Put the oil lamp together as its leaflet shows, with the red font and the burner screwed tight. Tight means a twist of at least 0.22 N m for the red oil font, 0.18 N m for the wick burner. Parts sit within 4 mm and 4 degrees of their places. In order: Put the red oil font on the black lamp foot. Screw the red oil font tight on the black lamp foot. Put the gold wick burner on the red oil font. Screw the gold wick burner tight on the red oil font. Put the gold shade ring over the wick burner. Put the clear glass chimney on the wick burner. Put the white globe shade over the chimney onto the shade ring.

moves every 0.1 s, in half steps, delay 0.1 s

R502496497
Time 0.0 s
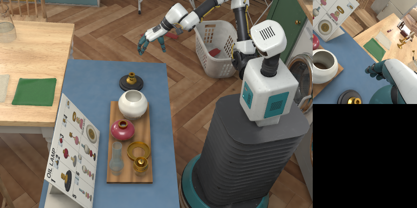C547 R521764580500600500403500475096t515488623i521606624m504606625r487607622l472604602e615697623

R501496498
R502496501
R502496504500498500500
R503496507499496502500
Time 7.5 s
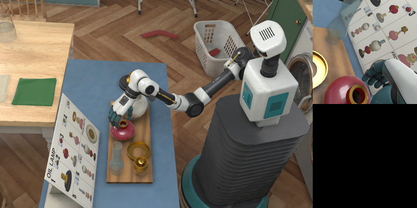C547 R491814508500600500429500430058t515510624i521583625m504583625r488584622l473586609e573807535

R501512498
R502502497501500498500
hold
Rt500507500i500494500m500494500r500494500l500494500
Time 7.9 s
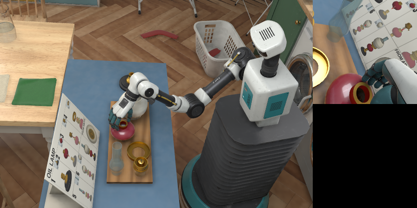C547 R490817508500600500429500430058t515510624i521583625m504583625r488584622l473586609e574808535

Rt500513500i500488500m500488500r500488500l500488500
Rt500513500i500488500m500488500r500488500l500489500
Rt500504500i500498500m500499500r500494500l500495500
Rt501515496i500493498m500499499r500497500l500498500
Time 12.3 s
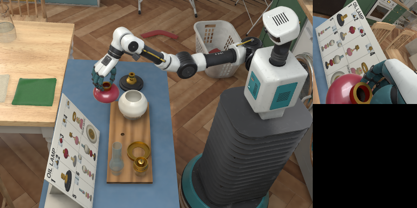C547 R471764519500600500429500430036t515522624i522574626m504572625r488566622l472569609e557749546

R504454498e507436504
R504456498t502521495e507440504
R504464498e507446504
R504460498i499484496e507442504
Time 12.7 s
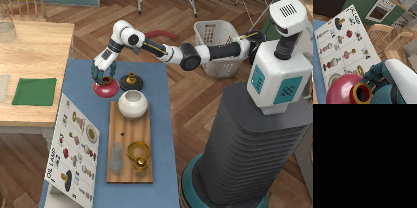C547 R471757519500600500429500430036t516522624i522574626m504572625r488566622l472569609e559740546

R504458498e507438504
R504456501e507436504
R504454501e507430504
R503450499e507424504
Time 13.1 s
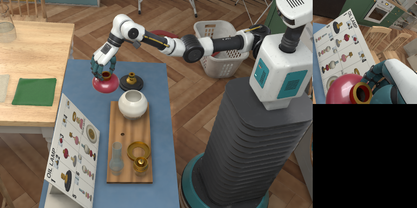C547 R471750519500600500429500430036t516522624i521574626m504572625r488566622l472569609e560729547

R504454498e507426504
R504460498500500500500e507432504
R506472499e502448504
R506484499
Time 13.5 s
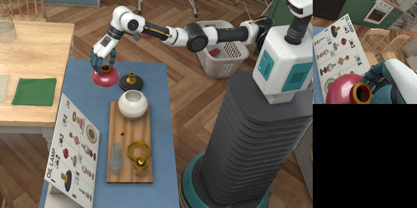C547 R470741519500600500429500430036t516522624i521574626m504572625r488566622l472569609e562715548

hold
hold
hold
hold
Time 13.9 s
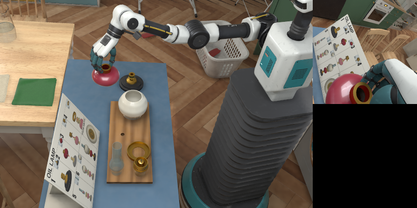C547 R470740519500600500429500430036t516522624i521574626m504572625r488566622l472569609e562712548

R506490499500500500500
R506492499 B500500499
B503496489
B506490472
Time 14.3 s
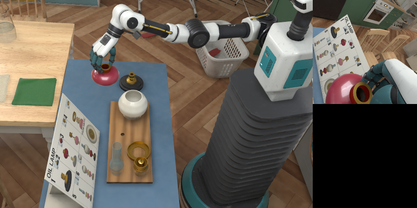C547 R470740519500600500429500430036t516522624i521574626m504572625r488566622l472569609e562711548

B510485455
B512482446
B512482446
B510485454
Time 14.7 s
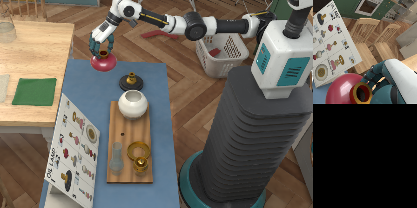C547 R464740551500600500420500440036t516522624i521574626m504572625r488566622l472569609e559711569

B506490471
hold
hold
hold
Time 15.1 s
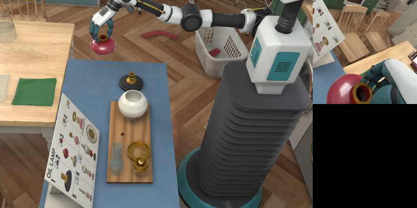C547 R463740568500600500416500446036t515522624i521573626m504572625r488566622l472569609e559711576

hold
hold
hold
hold
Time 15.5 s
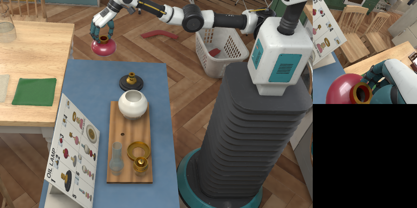C547 R464740566500600500416500446036t515522624i521573626m504572625r488566622l472569609e560711576

hold
hold
hold
R517512511500486500500
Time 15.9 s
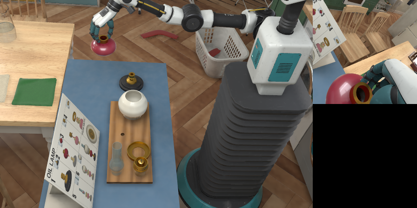C547 R464739567500600500416500446036t515522624i521573626m504572625r488566622l472569609e559711576

R528530526500470500500
R542556548500456500500
R553570558500448500500
R562584566500448500500
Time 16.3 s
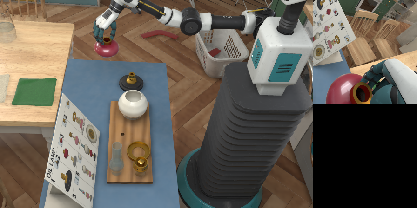C547 R469748573500600500431500428036t515522624i521573626m504572625r488566622l472569609e560725583

R563588567500452500500
R563590567498466499500
R563592564499478497500
R558590561
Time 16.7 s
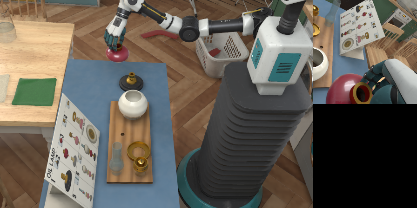C547 R480765586499600500453500412036t515522624i521573626m504572625r488566622l472569609e563738592

R551584554500496500500
R539568539
R526550522
R512524508
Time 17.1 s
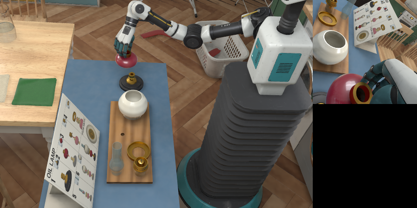C547 R491785598499600500457500410036t515522625i521573626m504572625r488566622l472569609e573756602

R504506501
hold
hold
R515514503
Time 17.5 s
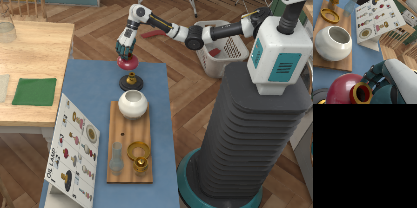C547 R491787598500600500457500410036t515522625i521573626m504572625r488566622l472569609e574756602

R529532507
R534546511501500498500
R528540509t501521494i499485496m501495499
R518530502
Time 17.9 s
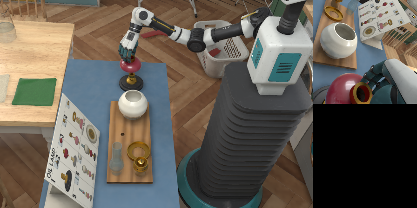C547 R495794600500600500457500410036t515522625i521573626m504572625r488566622l472569609e578762604

R508520498
R501512498t502523494i499484496
R501510498t502524494i499483496m500494499
Rt503525493
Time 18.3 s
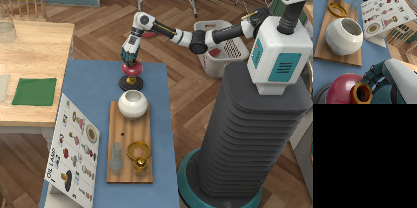C547 R497800601500600500457500410036t515522624i521574625m504572625r488566622l472569609e580764605

hold
hold
R501498498500542500500t503523494i499484496
R500496500500586500500
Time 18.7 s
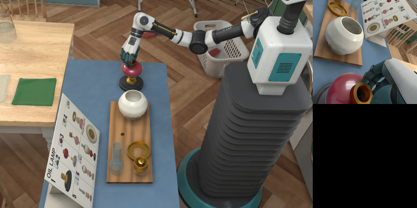C547 R497801601500600500449500414035t515522624i521573625m504571625r488566622l472569609e582766605

R503496499502606501500
R503496499502606501500t502522495i499485497m500495499
R501496498500604500500
R501498498500606500500
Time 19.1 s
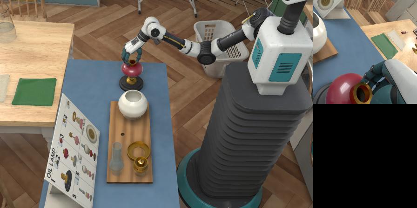C547 R497801601500600500407500464036t515522625i521573625m504572625r488566622l472569609e592777600

R501498498502606501500t503521495i499486497
R501498498503606499500t503520495i499487497m501496499
R501498498503606499500t503519495m501497499
R501498498503606499500t502518496i499488498
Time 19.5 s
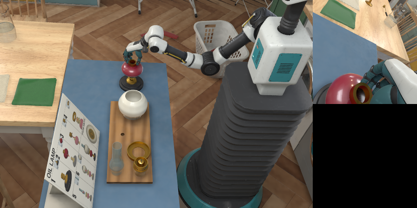C547 R497801601500600499408500538036t515521625i521573625m504571625r488566622l472569609e594781584

R501496498503606499500
R501496498501606498500t503521495i499487497
R501498498501606498500
R501496498501602498500
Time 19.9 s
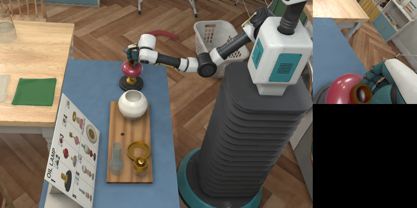C547 R497801601500600499468500595036t514521625i521572626m505571625r488566622l472569609e584771572

R503496499501592498500
R500496500501578498500
R500496500501568498500
R503496499500544500500t506521495m500495499
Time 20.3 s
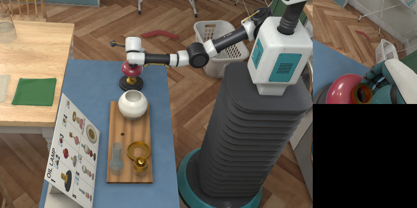C547 R497801601500600500520500598036t512521624i520573625m505572625r488566622l472569609e574759572

Rt508521495
hold
hold
hold
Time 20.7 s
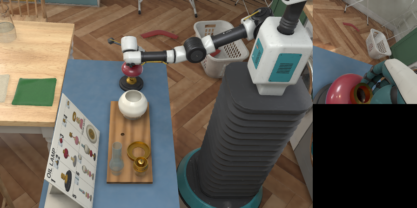C547 R497801600500600501533500594036t515521625i520573625m504571625r488566622l472569609e569751572

R502498501t505519496i500490498m500496499
Rt503506500i500506499m500505499r500504500l500501500
Rt502479501i500532495m500522499r499518501l499510500
Rt503453491i500550486m500541493r499539497l497526496
Rt500447483i501547482m500547486r500554486l497544484
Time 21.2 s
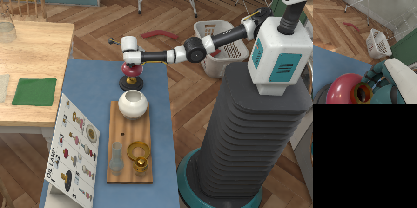C547 R497801600499600500533500594047t516519626i520583625m504579625r487572622l472571610e569751572

Rt500463482l497540480
Rt497484489m500515492r501521489l500525483
Rt499496495m500509494r501508494l502509492
Rt499498497r500506495l501507492
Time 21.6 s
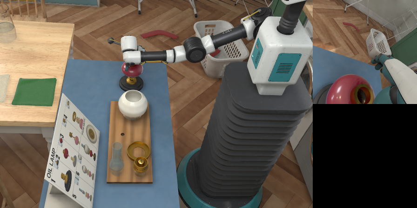C547 R497801601500600500533500594096t516465609i521629607m504625612r487625609l468618591e569751572

R501498498500486500500t500506505i500489509m500491508r500496504l502497503
R498498499500458500500t500511509i500488510m500489510r500489509
R498500499500434500500t500511509i500489509m500490509l501496505
R500502500500418500500t500504503i500499500m500500499l501495504
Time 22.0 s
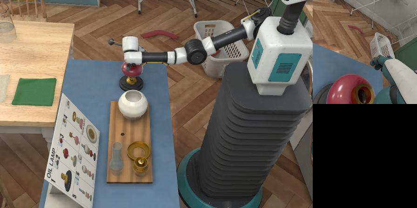C547 R497801601500600500520500598096t515469612i521622614m504621616r488624611l471619590e572756572

R501506498500404500500t500513505i499494502m500497499
R502510497500396500500t500498498i500499501m500499501
R502512497502394501500t500498499
R502514497502392501500t500499500i500501500m500501500
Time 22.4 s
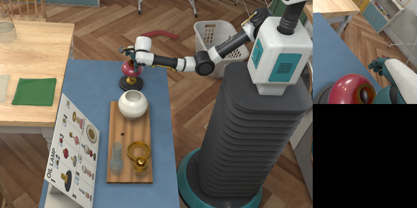C547 R496803601501600500448501585096t515478617i521616617m504618618r488618615l473612597e589776574

R503516495500392500500t500516506i500491503m500495501
R505518496500392500500t500501500i500499500m500499500
R504518498500394500500t500496498i500502499
R504516498497392501500m500502500
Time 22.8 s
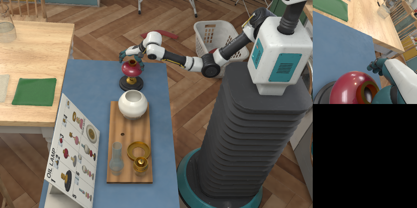C547 R497807600501600501406500533096t515485620i521612619m504615619r488618615l473612597e595781582

R504514498497392501500
R504514498498392499500
R504510498498394499500
R504504498497396498500
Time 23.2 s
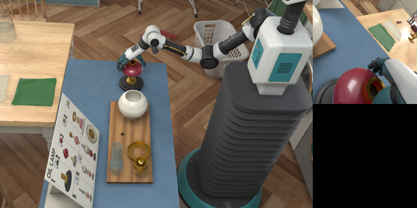C547 R497811600500600502414501450096t515477617i521616617m504617619r488618615l473612597e592777600

R504502501497400498500
R504498501496420499500t500504502i500492505m500495503r500495503l499495504
R504496498497458501500t500504503i500491506
Ri500496503m500495503r500495503
